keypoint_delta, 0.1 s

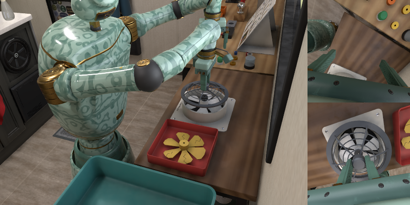R 156 591 916, 1 100 0, -43 0 -90, 31. L 220 559 1185, 0 100 -1, 99 0 -10, 110. Base. Camera 714, -4 58 81, 100 7 0

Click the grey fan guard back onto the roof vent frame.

R500517501488500472514500527 B500500500
